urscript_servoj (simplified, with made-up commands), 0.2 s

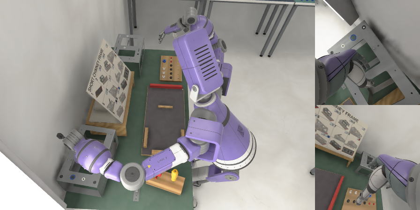R joints 24 82 52 116 89 -102 20, 375 -423 346, 0 0 -100, 100 0 0, 96, tips 15 -12 123, 21 106 124, 4 106 125, -13 107 122. L joints 112 53 -76 71 90 -94 116, 587 311 153, 10 -68 -72, 11 -72 69, 40, tips 15 -20 125, 21 -74 125, 4 -75 125, -12 -75 122. Torso joints 401. Base. Camera 111 720 1211, 17 -60 -78, -95 -30 3
right: servoj([0.4176, 1.4249, 0.9143, 2.0215, 1.5508, -1.7825, 0.3423])
right: rq_move(0)
right: set_thumb([0.015, -0.012, 0.123])
right: set_index([0.021, 0.106, 0.124])
right: set_middle([0.004, 0.106, 0.125])
right: set_ring([-0.013, 0.107, 0.122])
left: servoj([1.9589, 0.9208, -1.3321, 1.2351, 1.5630, -1.6446, 2.0262])
left: rq_move(149)
left: set_thumb([0.015, -0.020, 0.125])
left: set_index([0.021, -0.074, 0.125])
left: set_middle([0.004, -0.075, 0.125])
left: set_ring([-0.012, -0.075, 0.122])
set_torso([0.401])
set_base([0.000, 0.000, 0.0000])

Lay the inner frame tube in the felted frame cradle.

left: servoj([1.9148, 0.9477, -1.2886, 1.2202, 1.6321, -1.5958, 1.9905])
left: rq_move(148)
left: set_thumb([0.015, -0.019, 0.125])
left: set_index([0.021, -0.074, 0.126])
left: set_middle([0.004, -0.074, 0.125])
set_base([0.000, 0.000, 0.0001])
